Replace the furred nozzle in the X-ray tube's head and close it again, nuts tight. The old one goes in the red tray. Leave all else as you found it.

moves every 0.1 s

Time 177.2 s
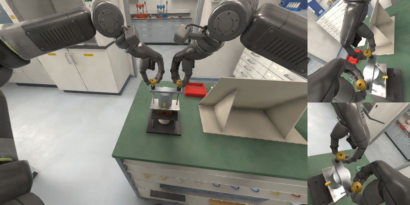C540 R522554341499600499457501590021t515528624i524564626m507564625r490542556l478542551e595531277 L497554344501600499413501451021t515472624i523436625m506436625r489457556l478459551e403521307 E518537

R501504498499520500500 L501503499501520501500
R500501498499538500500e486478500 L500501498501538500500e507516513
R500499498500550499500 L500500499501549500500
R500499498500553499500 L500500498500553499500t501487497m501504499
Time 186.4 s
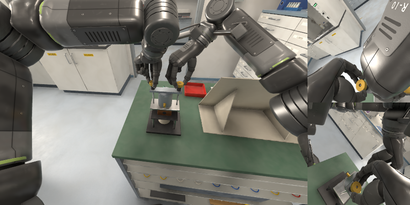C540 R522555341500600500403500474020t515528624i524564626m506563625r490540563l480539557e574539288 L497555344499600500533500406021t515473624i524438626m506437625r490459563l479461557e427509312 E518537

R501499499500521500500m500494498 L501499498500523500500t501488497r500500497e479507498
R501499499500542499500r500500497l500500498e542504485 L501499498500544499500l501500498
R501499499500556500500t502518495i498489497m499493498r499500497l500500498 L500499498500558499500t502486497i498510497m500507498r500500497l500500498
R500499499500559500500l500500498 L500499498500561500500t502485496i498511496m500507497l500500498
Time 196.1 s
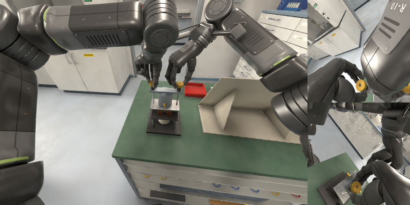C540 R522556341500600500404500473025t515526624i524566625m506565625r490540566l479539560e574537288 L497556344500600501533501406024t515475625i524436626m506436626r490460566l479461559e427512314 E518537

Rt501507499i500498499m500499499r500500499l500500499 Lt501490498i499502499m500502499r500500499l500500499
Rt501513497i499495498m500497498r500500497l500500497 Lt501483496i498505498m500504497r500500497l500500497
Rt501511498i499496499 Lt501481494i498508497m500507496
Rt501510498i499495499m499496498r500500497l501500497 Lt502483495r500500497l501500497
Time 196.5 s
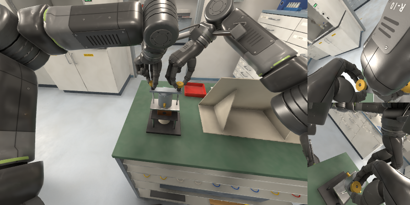C540 R522556341500600500404500474022t514528624i523565625m507564625r490540564l479539557e574537288 L497556344500600501533501406021t515472624i524436626m506436625r490460564l479461557e427512314 E518537

R500499498500512500500t502510498m499495498r500500497l501501497 L500499499500512500500t502482495i499510497m500508497r500500497l501499498
R500499499500532500500t502511497i500493498r500500497 L500499499499534500500r500500497l501499498
R501499499501550500500r500500497l500500498 L500499499499552500500r500500497l500500498e457522496
R501498498501557500500i499494499r500501497l500500498 L500499499500559500500t501485496i499507498m500506498r500500497l500500498
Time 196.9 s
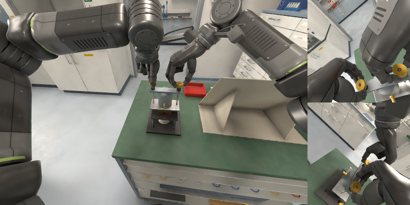C540 R522556342501600500400501509021t514528624i524565625m506562624r490540560l479540554e585539285 L497556344500600499497499400021t515472624i524437625m506437625r490460560l479460554e418517313 E518537

R500498498501558501500e538486477 L500498499501561500500t501487496l500500498
R500499498500557501500t502512497i498493498r500501498l500501498 L500499499501560500500t501485496i498508498r500499498l500499498
R499498498500557501500i499494498r500501498 L500499499500559500500t501482495i498509497m499508497
R499499498500556501500i499494498 L500499499500558499500r500499498l500499499
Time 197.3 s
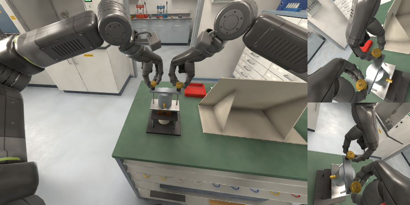C540 R522556342501600500434501575021t514528624i524564625m506562624r490541558l479541552e596532277 L497556345499600500427499432021t516472624i524436626m506437625r491459558l479459552e405528312 E518537

R499498498500557501500t503515496i499493498m500496499r500501499l500501499e488465493 L500499499499559499500t500483495i499510497r499499499l500499499e503530513
R499498499500557500500t504517496i499492498m500495499r499501499 L500499499499560499500
R499498499500559500500 L500499499499562500500
R498499500500559500500t505517495r500501499 L500499499500562500500t499483495i498510497r500498499
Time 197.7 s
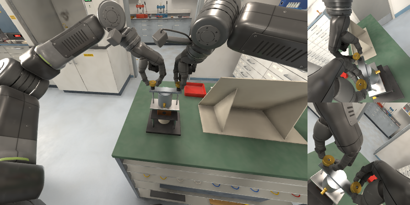C540 R522556341500600500494500600020t513528624i524564625m505562624r490542556l478542551e589519276 L497556345499600500400499495020t517471624i525436625m505437625r490459557l478458551e410538318 E518537

R499499500500551500500e457478508 L500499499500553499500
R498498500500531499500 L500499499500533499500t499485496m500507498
R499498500500513499500 Lt499489497i498507498m501505498
hold
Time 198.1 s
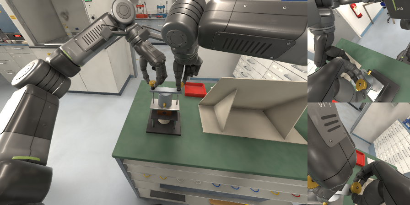C540 R522556341500600500548500588020t512527624i524563625m505562625r490542556l478542551e578513277 L497556345500600500414500551020t516471624i524436625m505436625r490457556l478458551e420540323 E518537

Lt499489497
Rt507518495i498493498
hold
L499499500
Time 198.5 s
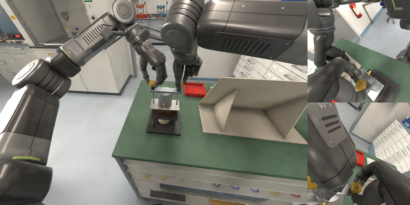C540 R522556341500600500549499587021t513527624i523563625m505562625r490543556l478542551e578513278 L497556345500600500414500552021t516472624i524436625m506436625r490457556l478458551e420540323 E518537

L498499500
Lt499488497i499508498m500506498
Lt499486496i499509497m500508497
Lt499485496i499510497
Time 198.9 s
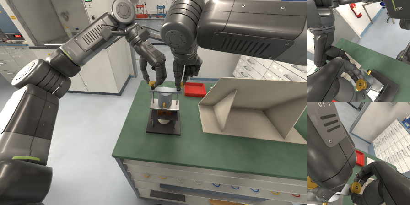C540 R522556341500600500549499587021t514527624i523563625m505561625r490543556l478542551e578513278 L497556345500600500414500552021t515471624i524435626m506436625r490457556l478458551e420540323 E518537

Lt499484496i498511497m499509497
Rt505516496i499494498m501496498 Lt500486496i498509497m499508497
R498499500500499500500t502507498i500497499m500498499 L499499500500498500500t500494499i499504499m500503499
R498499500500496500500t500499500i500501500m500501500 L499499500500496500500t500501500i500499500m501500500
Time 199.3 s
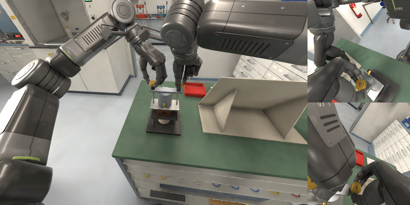C540 R522556341500600500549499587021t514527624i523564625m506562625r490543556l478542551e578513278 L497556345500600500414500552020t515471624i524435625m506436625r490457556l478458551e420540323 E518537

R498499500500491500500t500499500 L499499500500491500500t500502500i500499500m501499500
R499499500499486500500t501499500i500502500m500502500 L499499500500485500500t500502500i500499500m500499500e486497494
R499499499499472500500t501499500i500503500m500502500 L499499499501471501500t500502500i500499500m500498500
R500499498499458500500t501497500i500505500m500504500 L499499499501456501500t500504500i500497500m500497500
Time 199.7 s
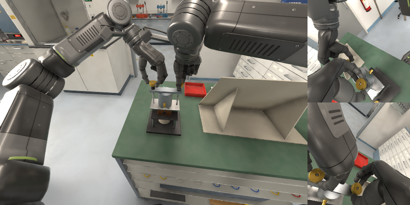C540 R522556341501600500530500595026t513524624i523566625m505564625r490543556l478542551e583515277 L497556345499600500406500533027t515473624i525432626m506432626r490457556l478458551e415539320 E518537

R501499498500449501500t501497500 L500499499501446500500t500503500m500498499e467488481
R502499498500446501500i500502500m500503500r500500501l500500501 L501499498501442499500i499498499m500498499
R502499498500445501500t501501500i500501500m500503500r500500503l501498503 L502498498501443499500m500499500
R501499499500445500500r500499504l501498505 L502499498500443499500
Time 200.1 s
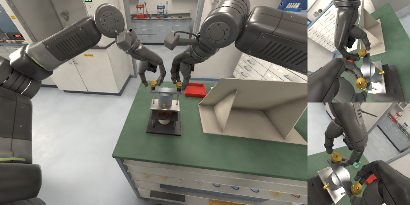C540 R522556341500600500461501592033t514521624i523569625m506568625r490542557l478541552e595527276 L497556345499600500408499461032t515476624i524429625m507429625r490457556l478458551e405534314 E518537

R501499500500445500500m501502500r500498507l500499503 L501498499500443499500i500501500r500501502l500501501
R501499500500445500500r500499504l500500502e490524514 L501498499500442500500i500501500r500502506l501502505e517471499
R501499499500445500500r499501503l500500502 L501498499500442500500r500501504l500502504
R501499498501445500500r500500502 L502498498501442500500r500503504l501501506
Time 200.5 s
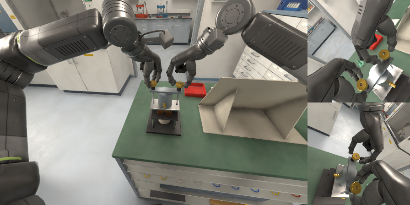C540 R522556341501600499410501543032t515523624i523570625m506570625r490541563l478540556e592536280 L497556345499600499460499408032t515476624i524430625m507429626r490459560l479460555e410524313 E518537

R500499498501444501500r500499503l500500502 L501499498501442500500r500502504l500501504e544472506
R500499499500446501500l500500502 L501499498500444500500l501501504e546468501
R500499498500462500500 L500499499500460500500l500500502e535473497
R500499498501481500500 L500498498500480500500r500499501
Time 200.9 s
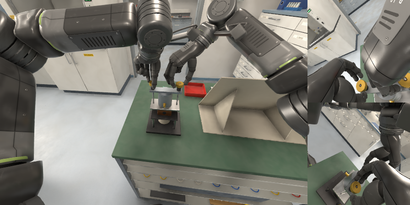C540 R522556341499600499403499477032t515523624i523570625m506570625r490540566l478540559e576538287 L497556345500600500529500404033t515477624i524430625m507429626r490461564l479461559e425513313 E518537

Lr500499501
Rl501499501 Lr500499501
L501499499500500501500
hold
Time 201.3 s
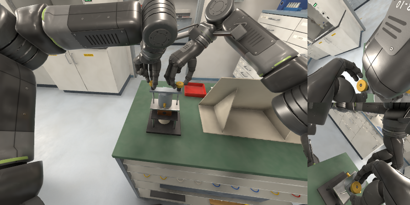C540 R522556341500600500404500473032t515523624i523570625m506570625r490540566l479539560e575537288 L497556345500600500533500406033t515477624i524430625m507429626r490460565l478461560e427512313 E518537

L501499499
Rt500505500i500497500m500496500 Li500504500m500505499
Ri500496500 Lm500506499
Rt500505500m500496500 Li500504500m500506500
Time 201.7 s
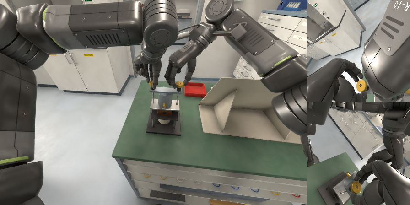C540 R522556341500600500404500473026t515526624i523568625m506567625r490540566l479539560e575537288 L497556345499600500533501406029t515477624i524433625m507433625r490460566l478461560e427511313 E518537

Rt501500500i500496500m500496500 Li500504500m500505500
Rt500499500i500496500m500496500 Li500504500m500505500
Ri500501500m500495500 Li500504500m500505500
Rt500503500i500499500m500499500 Li500504500m500505500
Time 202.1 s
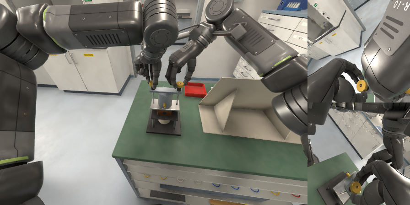C540 R522556341500600500404500474024t515525625i524565626m507564625r490540566l479539560e575537288 L497556345499600500533501406025t515477624i524436625m507438625r490460566l478461560e427511313 E518537

Rt501511498i500496499m500497499r500500498l500500498 Lt500497500i499500500m500501500
Rt501514496i499494498m499496497r500500497 Lt501490498i499502499m499503498r500500499l500500499
Rt501510498l501500497 Lt501483496i499505498m499506497r500500497l501500497
R501499498500508500500t501511497i499494498m500495497r500500497 L501499498500509500500t502481495i499508497m499508496
